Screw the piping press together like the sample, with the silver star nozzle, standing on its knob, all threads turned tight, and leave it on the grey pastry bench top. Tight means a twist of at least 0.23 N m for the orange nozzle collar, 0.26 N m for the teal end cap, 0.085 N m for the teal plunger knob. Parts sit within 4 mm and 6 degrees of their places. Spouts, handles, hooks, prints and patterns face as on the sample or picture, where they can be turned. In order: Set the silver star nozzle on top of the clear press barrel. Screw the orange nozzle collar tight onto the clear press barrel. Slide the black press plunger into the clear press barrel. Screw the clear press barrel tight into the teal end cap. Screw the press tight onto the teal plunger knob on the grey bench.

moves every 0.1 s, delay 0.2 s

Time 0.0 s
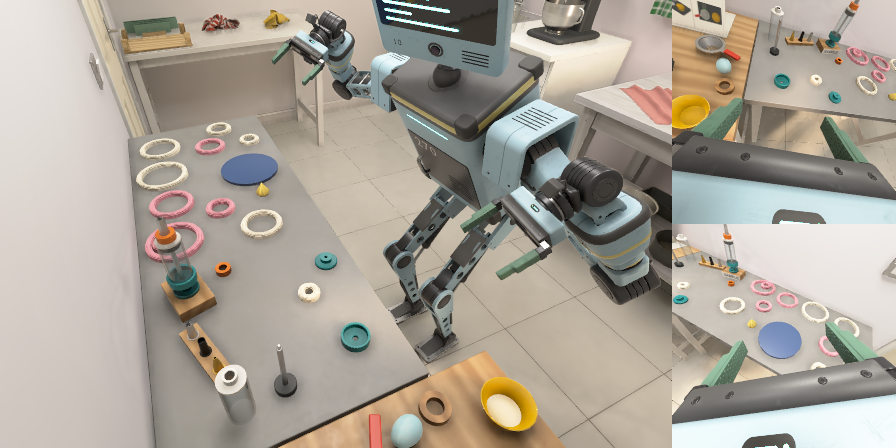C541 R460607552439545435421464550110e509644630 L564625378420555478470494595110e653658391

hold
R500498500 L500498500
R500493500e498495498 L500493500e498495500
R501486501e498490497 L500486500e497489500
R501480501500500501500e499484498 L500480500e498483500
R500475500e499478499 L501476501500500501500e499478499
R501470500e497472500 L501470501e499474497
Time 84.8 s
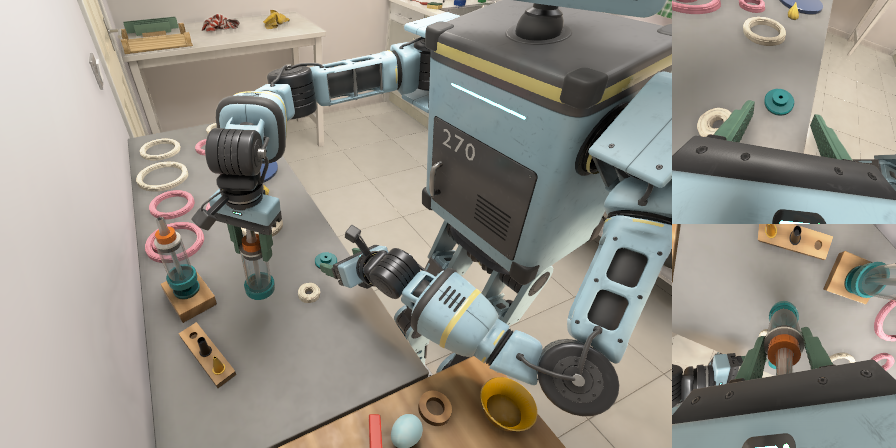C541 R460632379500600500403500525048e475583455 L499663407453555569582500557079e585634322

R500499500501446500500
R500499501500452500500
R500500500500461500500
R500500500500474500500
hold
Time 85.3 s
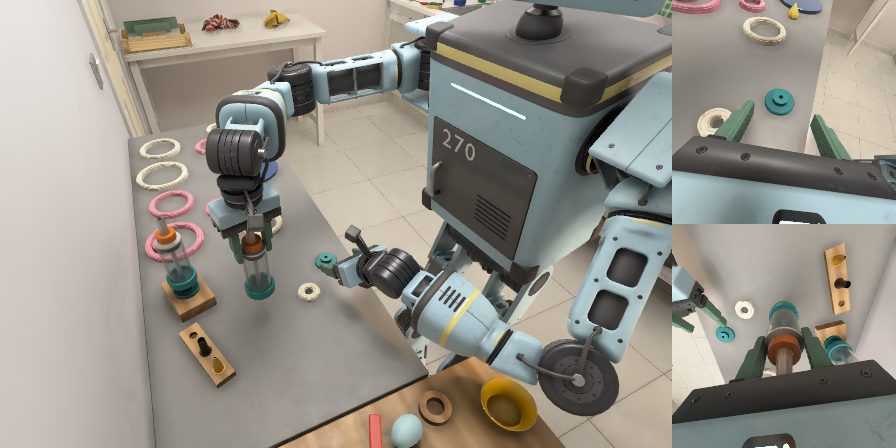C541 R460632379500600500425500434048e474581455 L499663407453555569582500557079e585634322

R500499500500498500500
hold
hold
L497503503500500500493
L492507506
R500500500500499500500 L488511512501500500500
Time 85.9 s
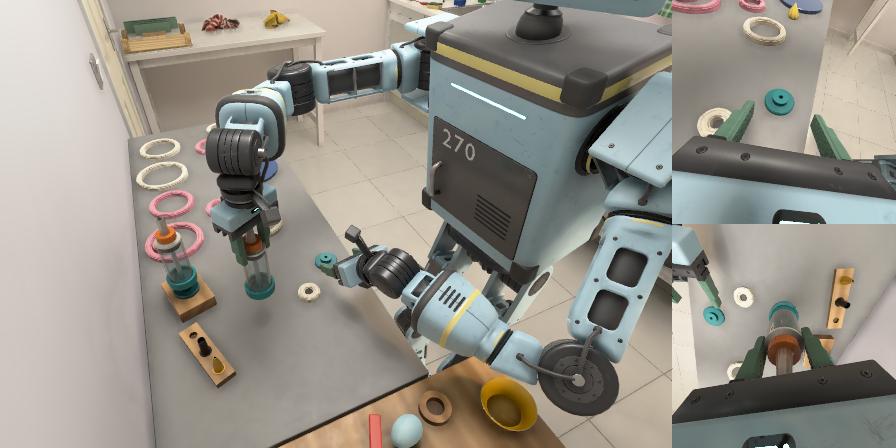C541 R460631379500600500442500419048e474581455 L499663407453555569582500557079e585634322

L485513516
L486513516
L489512514
L493509511
L495506509
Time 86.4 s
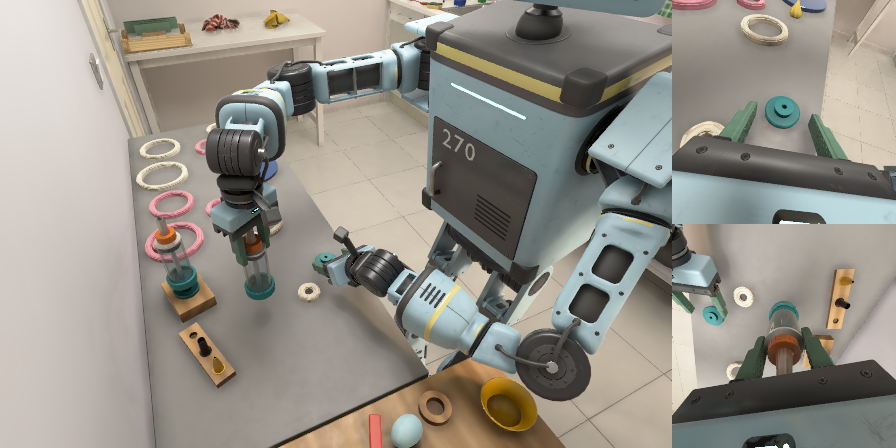C541 R460632379500600500443500418048e474581455 L493669413453554569583500556072e579636329

hold
L499501501
hold
hold
L500500500500500500476
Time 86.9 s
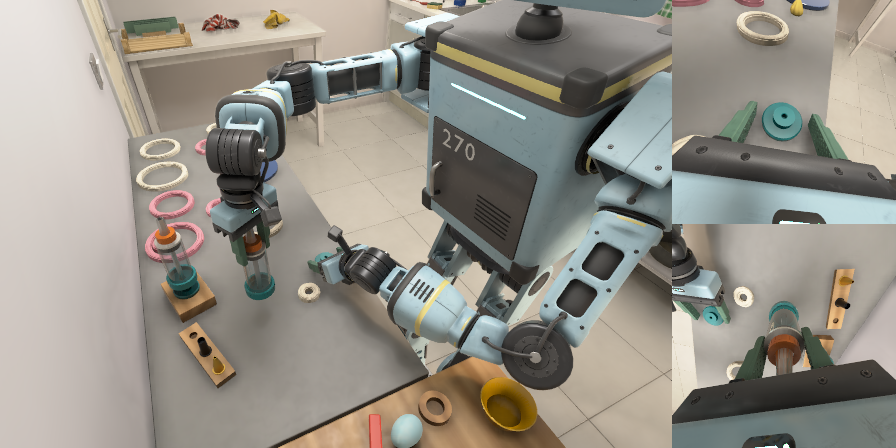C541 R460632379500600500443500418048e474581455 L490672417453554569582500557072e577638333

hold
hold
hold
R500499500500499500500
R500499500500490500500
R500499500501479500500
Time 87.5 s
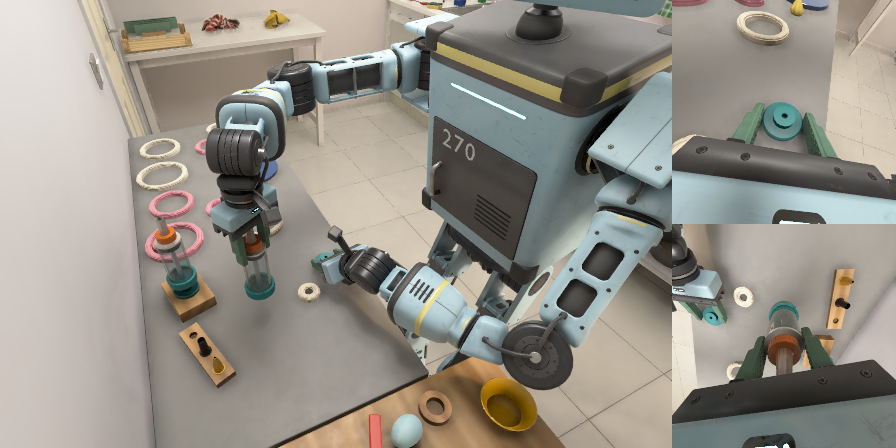C541 R460632379500600500443500418048e474581455 L490672417453554569582500557054e577638333

R500500500501467500500
R500500500500459500500
R500500500500456500500
R500499500501455500500
R500499500501454500500
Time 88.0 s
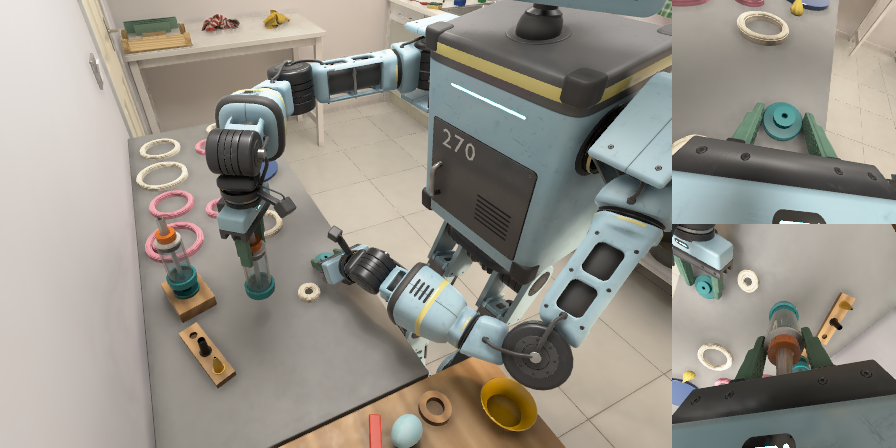C541 R460632379500600500485500401048e474581455 L490672417453554569582500557054e577638333

R500499500500456500500
R500500500500463500500
R501500501500472500500
R504500506500483500500
R508500513500490500500
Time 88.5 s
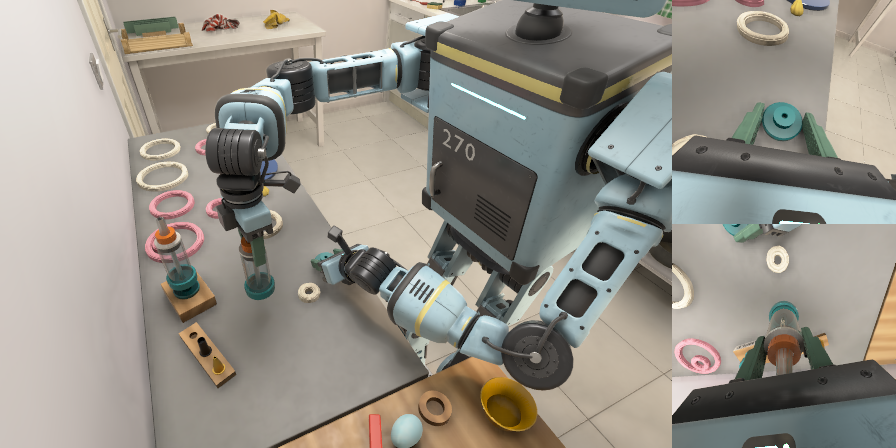C541 R460632379500600500560500420048e474580456 L490672417453554569582500557054e577638333

R515502524501490500500
R522503534501486500500
R527504542500483500500
R529504545500482499500
R530504546501482499500
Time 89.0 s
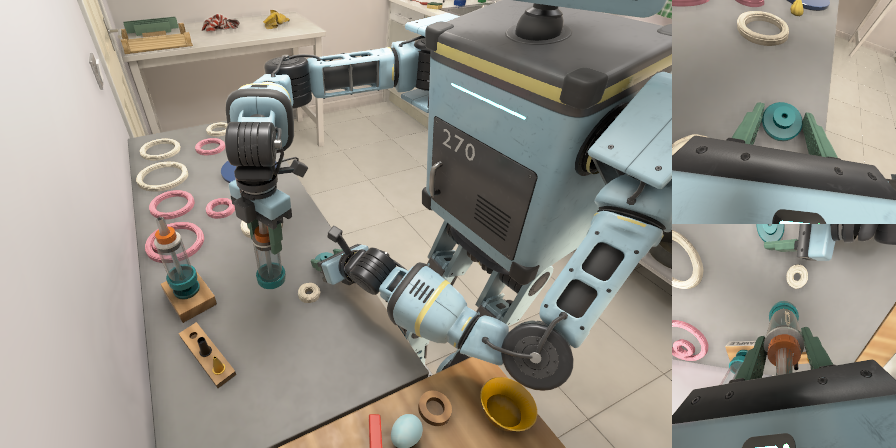C541 R466632389499600500579500439048e472581466 L490672417453554569582500557054e577638332

R530503546501482499500
R529503543501483499500
R526503539501484500500
R519503528500488500500
R511501517500493499500
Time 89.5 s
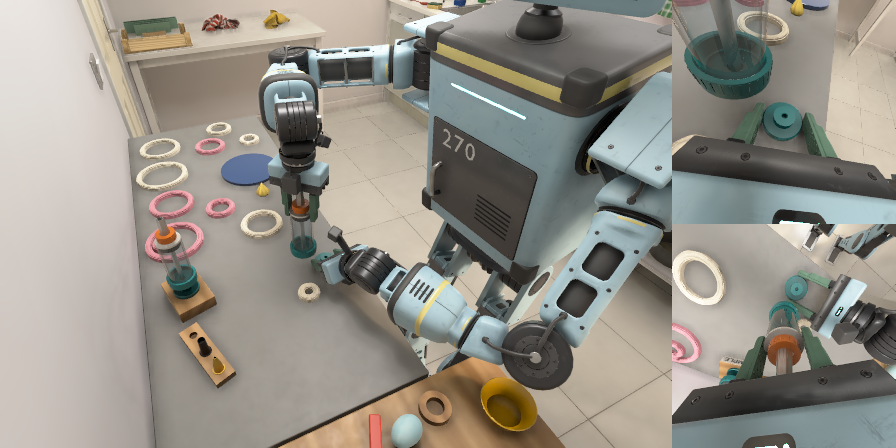C541 R481634413500600500595500468048e471583490 L490672417453554569582500557054e577638333

R505500508
R501500502501499500500
R500500500
R500499500500500500500
R501500500
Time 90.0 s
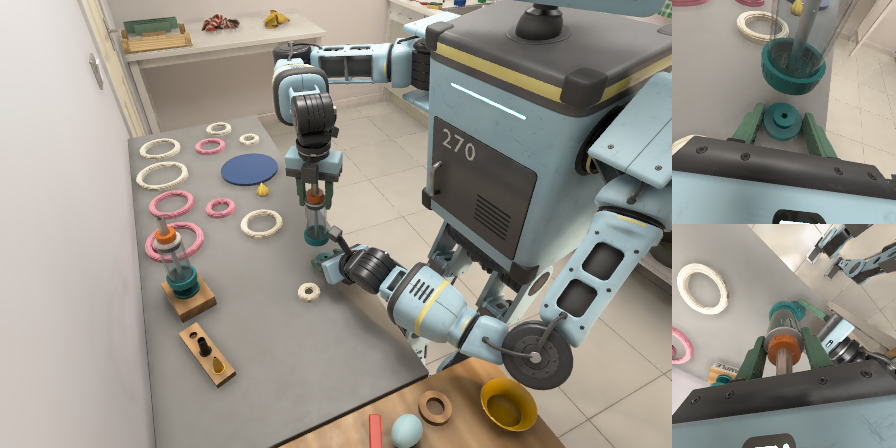C541 R487635422500600500598500480048e472583498 L490672417453554569582500557054e577638333

R503501497
R507503493
R511506489499500500500
R513508487
R509509491
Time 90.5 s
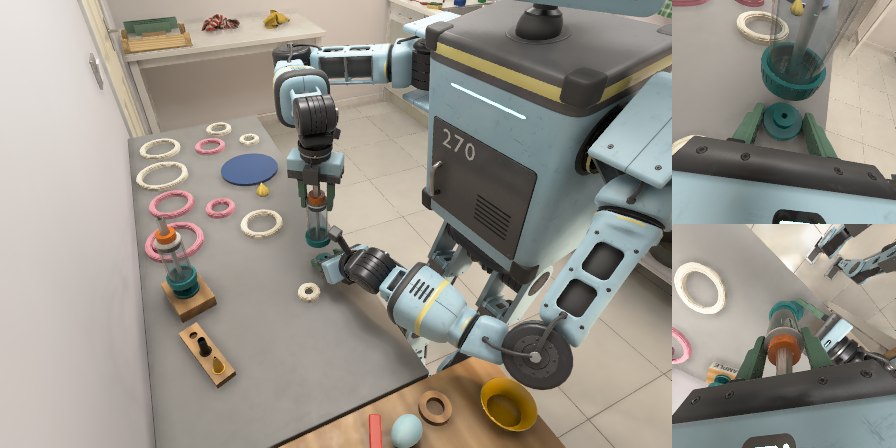C541 R488636420500600500598500480048e471584496 L490672417453554569582500557054e577638333

R504509496
R501509499499500499500
R500507500
R500503500500500500500
R500502500
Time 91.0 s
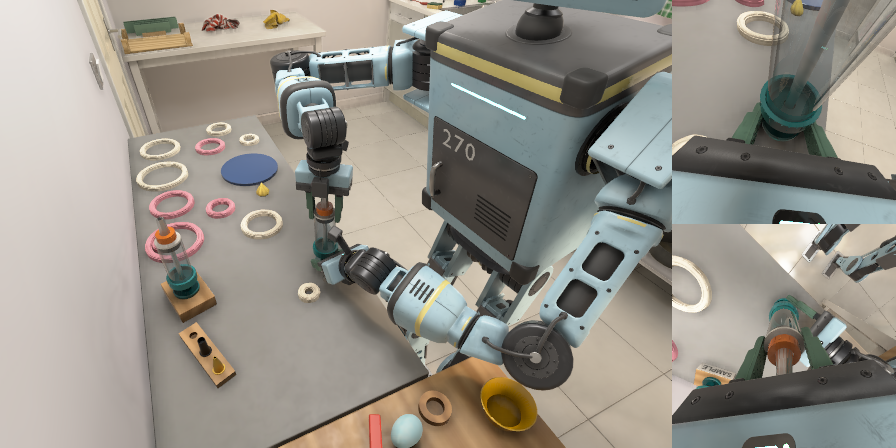C541 R492641417500600499598499481048e471587492 L490672417453554569582500557054e577638333

hold
hold
R500502500500511500500
R500502500500525500500
R500502500500538500500e500501499
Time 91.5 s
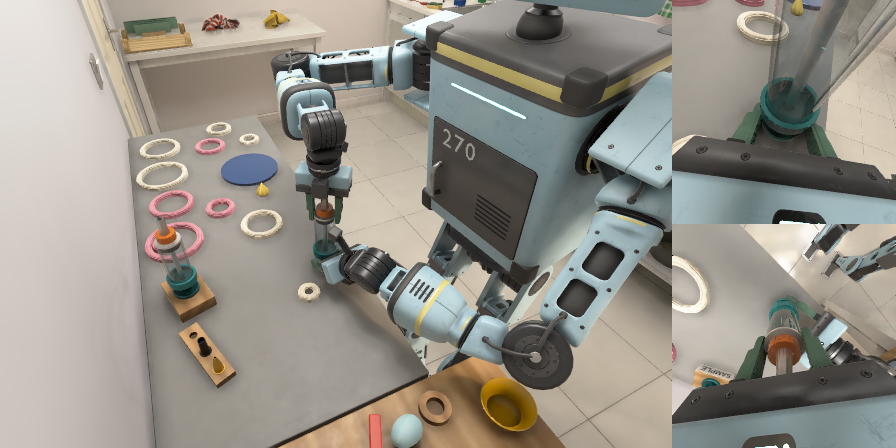C541 R492641417500600499598499479048e471587492 L490672417453555569582500557054e577638333

R500502500500547500500
R500502500500551500500
R500502500500552500500
R500502500500553500500
R500502500500553500500
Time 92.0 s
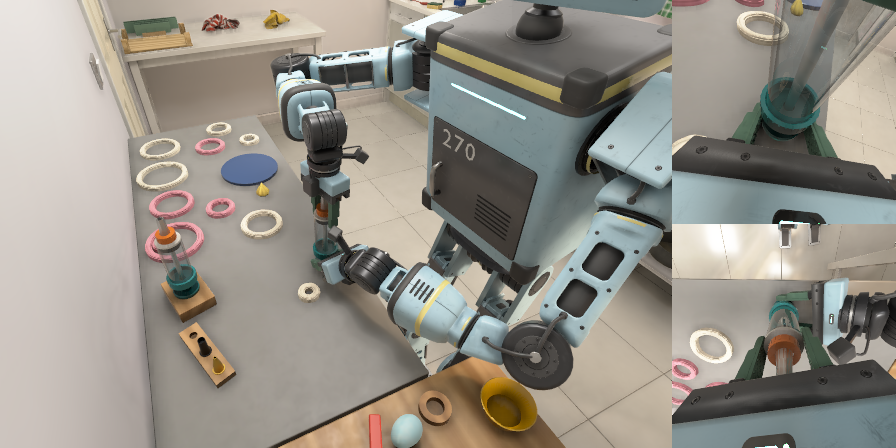C541 R492641417500600499555500416048e471588492 L490672417453554569582500557054e577638333

R500502500500552500500
R500502500500552500500e501502499
R500502500500553500500
R499502500500553500500
R500502500500552500500
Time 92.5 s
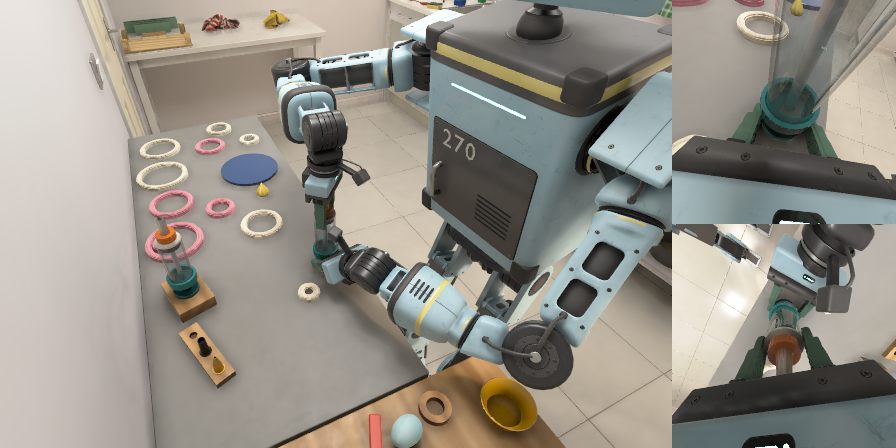C541 R492641417500600500462500408048e472590491 L490672417453554569582500557054e577638333

R500502500500552500500
R500502500500552500500
R500502501500552500500
R500502501500552500500
R500502501500552500500e500503501
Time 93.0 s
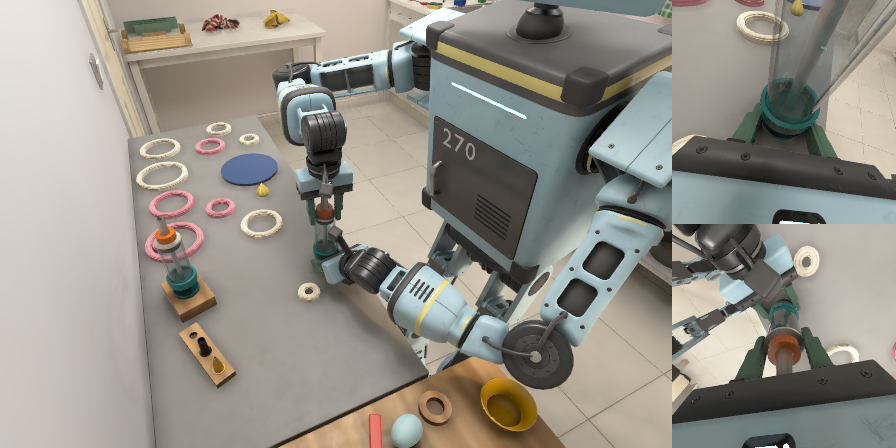C541 R492641416500600501402501479048e472593490 L490672417453554569582500557054e577637333

R500502500500552500500
R500502500500552500500
R500502500500553500500
R500502500500553500500
R500502500500552500500
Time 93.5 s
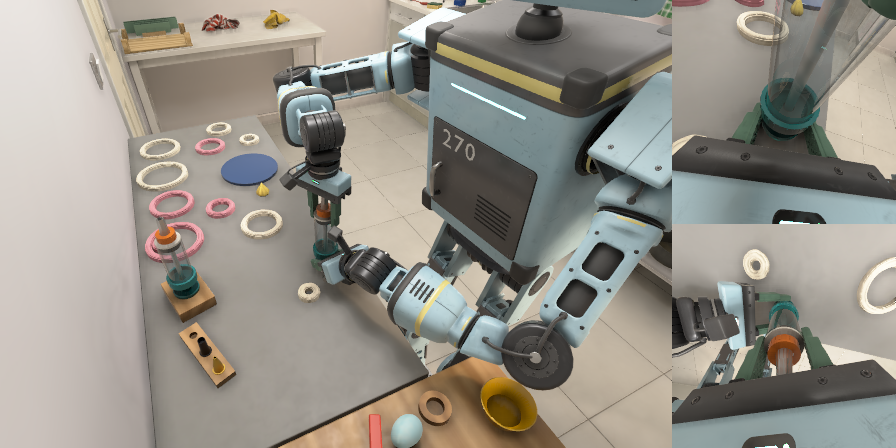C541 R492641417501600501426500568048e473595490 L490672417453554569582500557054e577638333

R500502500500552500500
R500501500500552500500
R500501500500552500500e502503502
R500500500500552500500
R500500500500551500500
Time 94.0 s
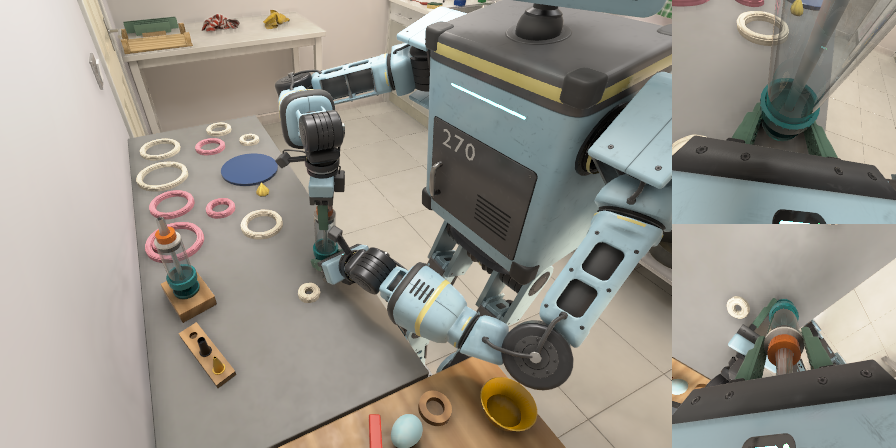C541 R492641417502600500514500599048e473599491 L490672417453554569582500557054e577638333

R501500500500542500500
R501499500500531500500
R500499500499518500500
hold
hold
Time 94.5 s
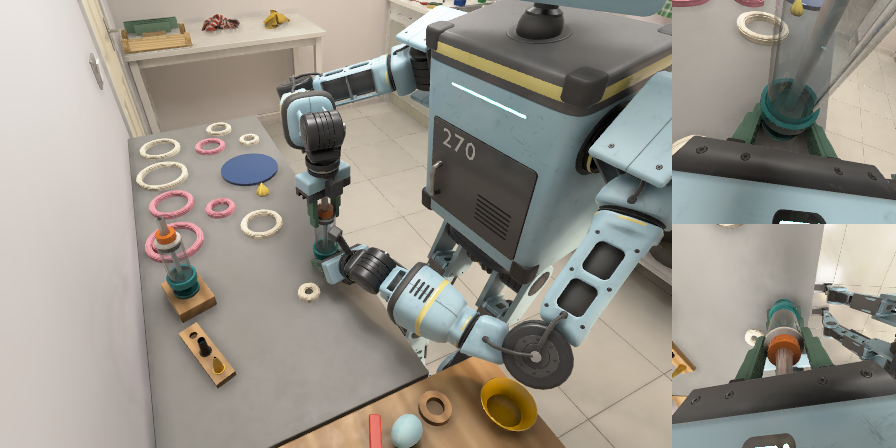C541 R492641417501600499578499562048e474601491 L490672417453554569582500557054e577637333

hold
R500500500500500500512
hold
hold
hold
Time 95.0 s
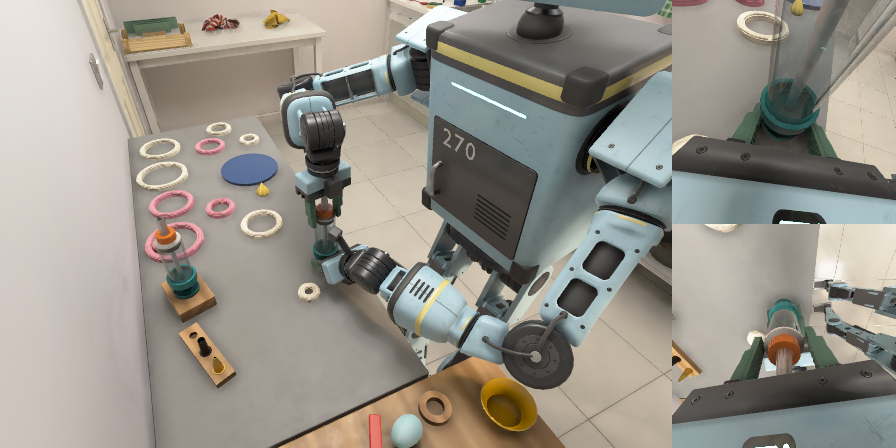C541 R492641417501600499580500560060e475601491 L490672417453555569582500557054e577637333

R500500500500493500500
R500500500500481500500
R500500500500468500500
R500500500500456500500
R500500500500449500500
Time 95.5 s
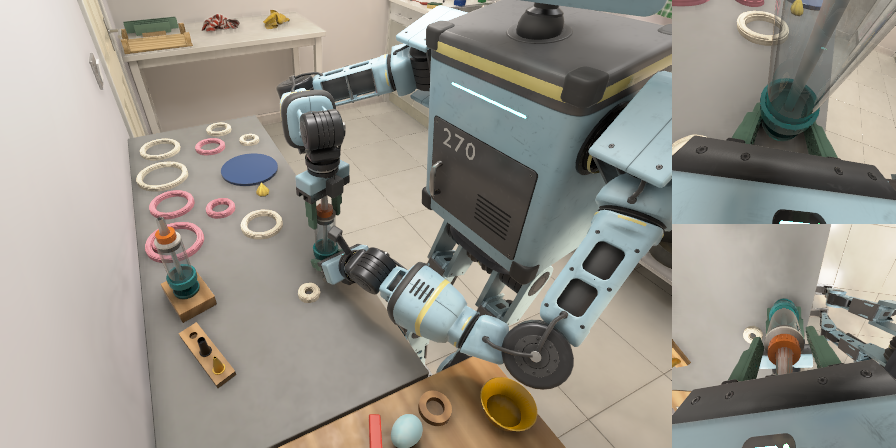C541 R492641417502600499567500574060e474601491 L490672417453555569582500557054e577637333

R500500500500446500500
R500500500500446500500e497491499
R500500500500446500500
R500500500500446500500
R500500500500447500500
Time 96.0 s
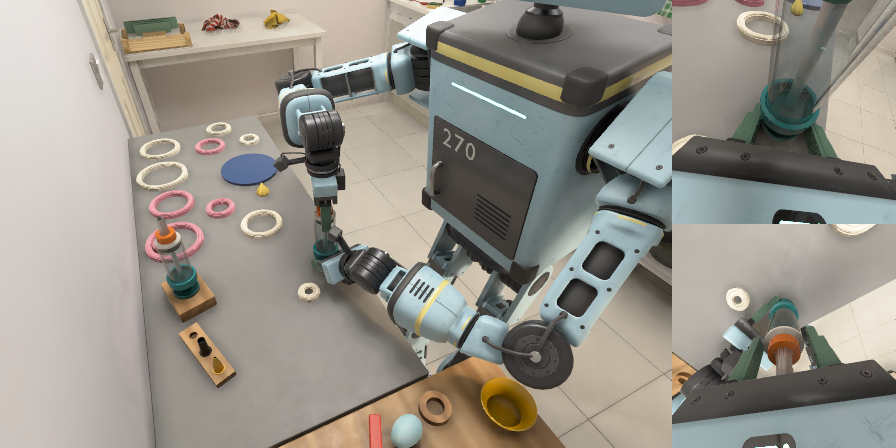C541 R492641417502600500478500597060e473598491 L490672417453555569582500557054e577637333

R500500500500447500500
R500500500500446500500
R500500500500446500500
R500500500500446500500
R500500500500446500500
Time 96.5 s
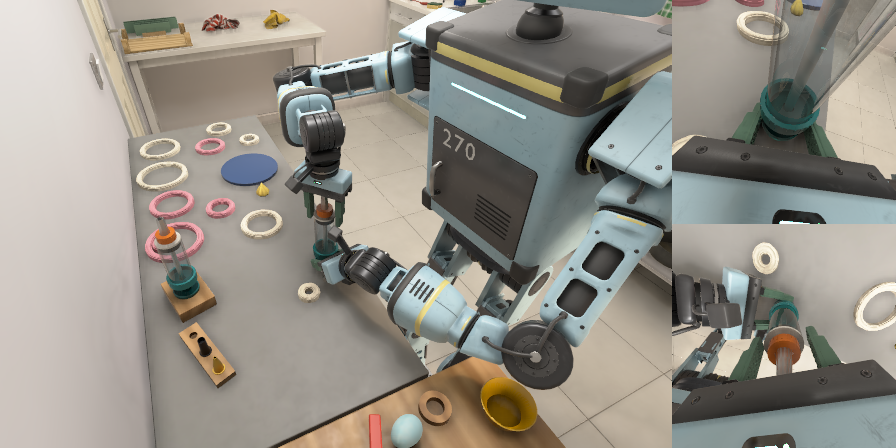C541 R492641417501600501406501534060e473595491 L490672417453555569582500557054e577638333

R500500500500446500500e498492500
R500500500500446500500
R500500500500446500500
R500500500500446499500
R500500500500446499500
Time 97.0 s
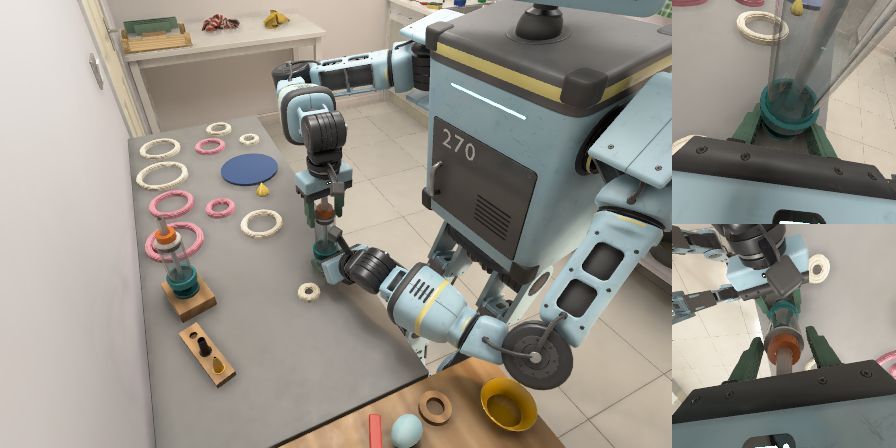C541 R492641417500600501421501439060e472592490 L490672417453554569582500557054e577638333

R500500500500446500500
R500500500500446500500
R500500500500447500500e499493502
R500500500500447500500
R500500500500446500500
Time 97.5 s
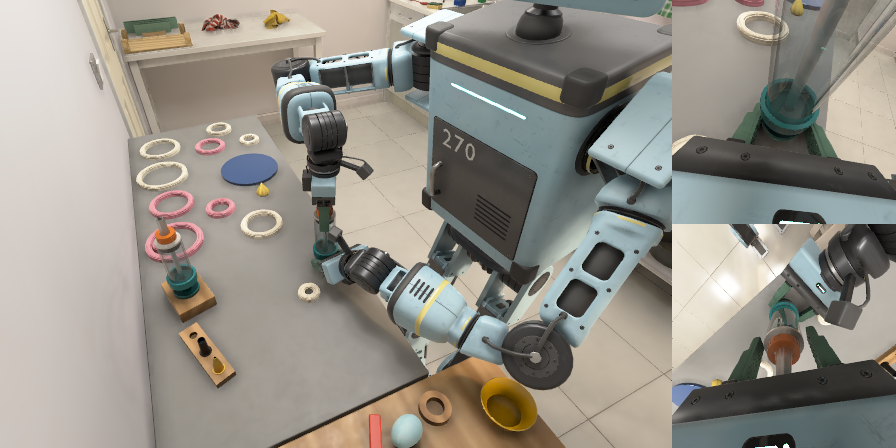C541 R492641417499600500509500400060e472590491 L490672417453554569582500557054e577638333

R500500500500446500500
R500500500500446500500
R500500500500446500500
R500500500500451500500
R500500500500461500500
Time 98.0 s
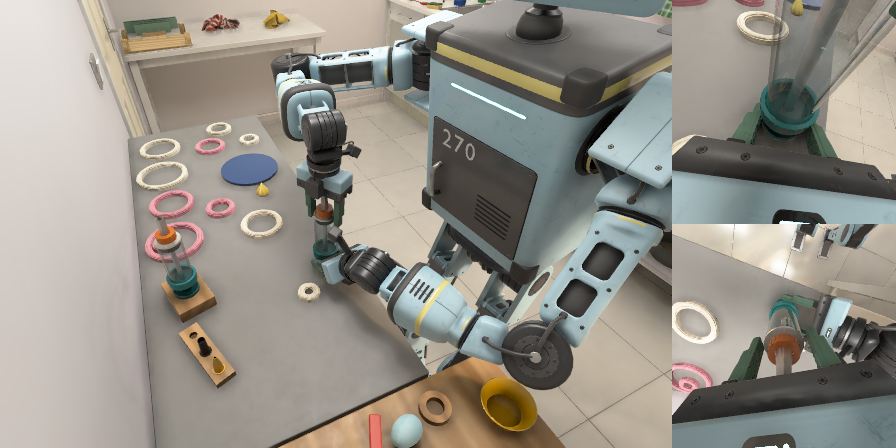C541 R492641417500600499589500454060e471588492 L490672417453554569582500557054e577638333

R500500500500475500500
R500500500500489500500
hold
hold
R500500500500500500481
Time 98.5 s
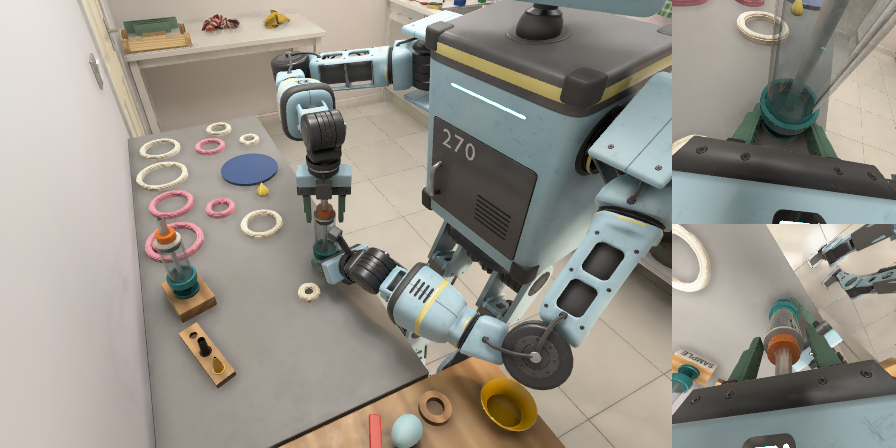C541 R492641417501600499600499503060e471587492 L490672417453554569582500557054e577638333

hold
hold
hold
R500500500500502500500
R500500500500513500500e500497500
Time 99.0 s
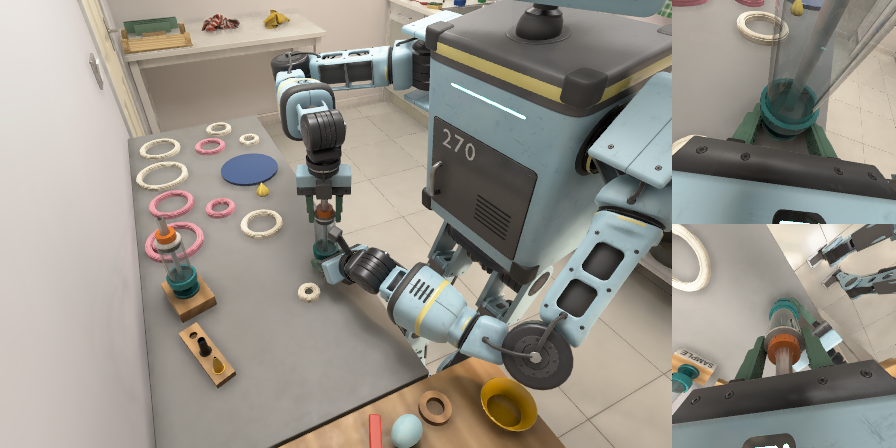C541 R492641417501600499600499503048e471587492 L490672417453554569582500557054e577638333

R500501500500525500504
R500502500500538500500
R500502500500549500500
R500503500500553500500
R500503500500554500500
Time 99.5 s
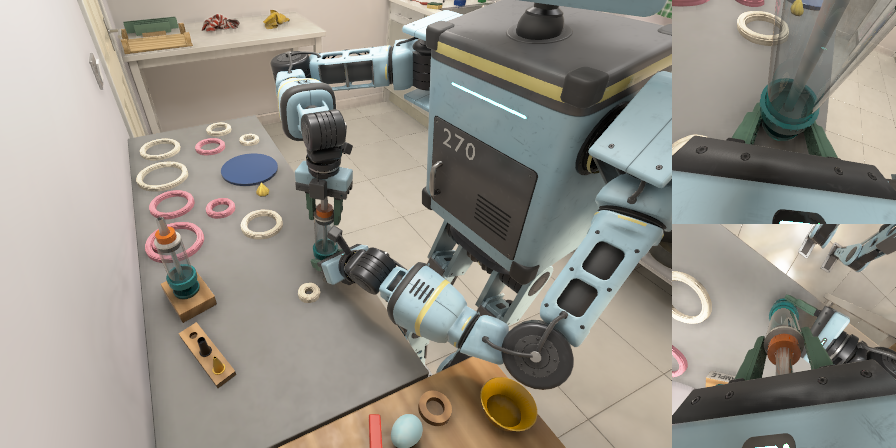C541 R492641417500600499592499460048e471587492 L490672417453555569582500557054e577637333

R500503500500554500500
R500503500500554500500
R500503500500554500500e500503499
R500503500500554500500
R500503500500554500500
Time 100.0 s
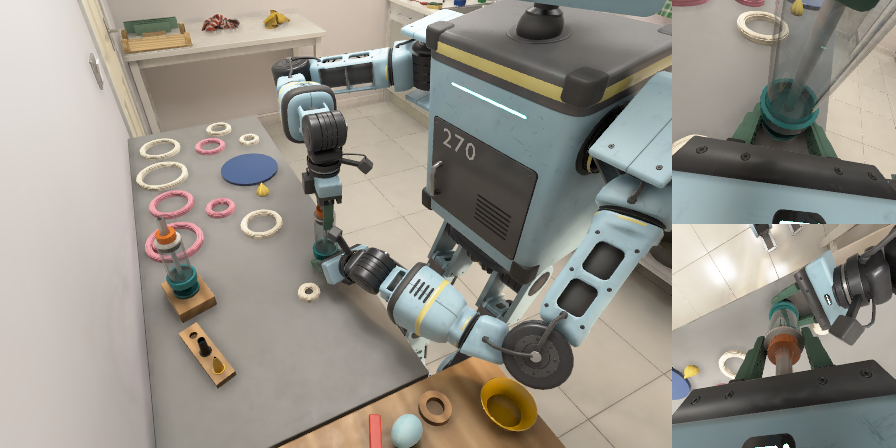C541 R492641416499600500515500401048e472590491 L490672417453554569582500557054e577637333

R500503500500554500500
R500503500500554500500
R500503500500554500500
R500503500500554500500
R500503500500554500500
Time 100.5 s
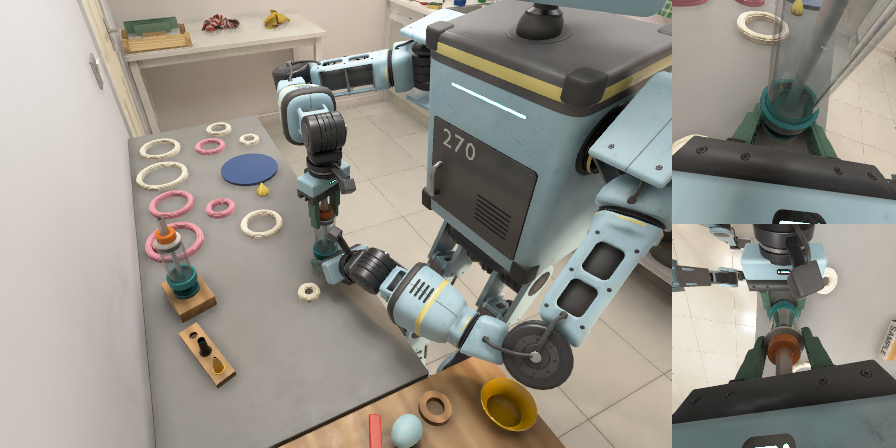C541 R492642416500600501425501434048e472592491 L490672417453554569582500557054e577638333

R500503500500554500500e501504500
R500503500500554500500
R500503500500555500500
R500503500500555500500
R500503500500554500500
